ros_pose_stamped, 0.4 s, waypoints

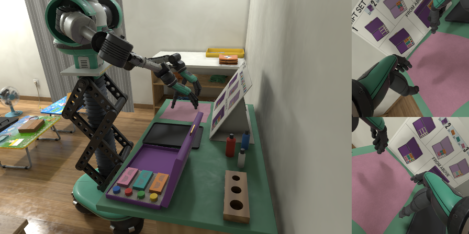R 466 -94 871, 1 0 -100, 100 9 1, 96, tips 15 -12 123, 21 105 124, 4 106 125, -12 105 122, -28 101 104. L 495 86 867, 0 1 -100, -90 43 0, 60, tips 15 -9 124, 21 -84 126, 4 -84 125, -12 -85 122, -28 -87 109. Base. Camera 499 -1200 1358, -6 89 -45, 100 6 -2
right_pose: {position: {x: 0.4656, y: -0.0941, z: 0.8715}, orientation: {x: 0.674, y: 0.738, z: 0.003, w: 0.001}}
right_gripper: {position: 0.0960}
right_thumb: {thumb_x: 0.0146, thumb_y: -0.0116, thumb_z: 0.1232}
right_index: {index_x: 0.0208, index_y: 0.1053, index_z: 0.1244}
right_middle: {middle_x: 0.0038, middle_y: 0.1059, middle_z: 0.1252}
right_ring: {ring_x: -0.0122, ring_y: 0.1048, ring_z: 0.1217}
right_little: {little_x: -0.0279, little_y: 0.1014, little_z: 0.1039}
left_pose: {position: {x: 0.4949, y: 0.0865, z: 0.8673}, orientation: {x: -0.536, y: 0.845, z: 0.005, w: 0.003}}
left_gripper: {position: 0.0602}
left_thumb: {thumb_x: 0.0150, thumb_y: -0.0093, thumb_z: 0.1242}
left_index: {index_x: 0.0209, index_y: -0.0845, index_z: 0.1257}
left_middle: {middle_x: 0.0039, middle_y: -0.0845, middle_z: 0.1254}
left_ring: {ring_x: -0.0124, ring_y: -0.0849, ring_z: 0.1216}
left_little: {little_x: -0.0275, little_y: -0.0868, little_z: 0.1092}
base: {forward: 0.0000, left: 0.0000, turn_left: 0.000}

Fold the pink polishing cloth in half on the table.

right_pose: {position: {x: 0.4666, y: -0.0941, z: 0.8550}, orientation: {x: 0.674, y: 0.738, z: 0.003, w: 0.001}}
right_gripper: {position: 0.0666}
right_thumb: {thumb_x: 0.0148, thumb_y: 0.0066, thumb_z: 0.1243}
right_index: {index_x: 0.0207, index_y: 0.0878, index_z: 0.1255}
right_middle: {middle_x: 0.0038, middle_y: 0.0883, middle_z: 0.1252}
right_ring: {ring_x: -0.0121, ring_y: 0.0891, ring_z: 0.1218}
right_little: {little_x: -0.0275, little_y: 0.0879, little_z: 0.1094}
left_pose: {position: {x: 0.4967, y: 0.0859, z: 0.8511}, orientation: {x: -0.535, y: 0.845, z: 0.005, w: 0.003}}
left_gripper: {position: 0.0608}
left_thumb: {thumb_x: 0.0151, thumb_y: -0.0090, thumb_z: 0.1242}
left_index: {index_x: 0.0209, index_y: -0.0849, index_z: 0.1257}
left_middle: {middle_x: 0.0041, middle_y: -0.0839, middle_z: 0.1253}
left_ring: {ring_x: -0.0124, ring_y: -0.0847, ring_z: 0.1216}
left_little: {little_x: -0.0277, little_y: -0.0868, little_z: 0.1091}
